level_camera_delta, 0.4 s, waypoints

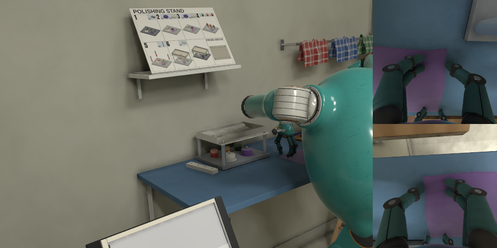R 605 538 1771, -1 100 1, 54 1 -84, 40, tips 0 -29 145, 12 28 147, -12 28 147. L 435 534 1668, 0 100 1, -51 -1 86, 40, tips 0 29 146, 12 -28 146, -12 -28 147. Base. Camera 558, -2 21 98, 100 7 0

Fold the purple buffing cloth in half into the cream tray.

R500505500500500500501t500500500i500499500m500500500 L500505500500500500501t500500500i500500500m500500500 B500500500
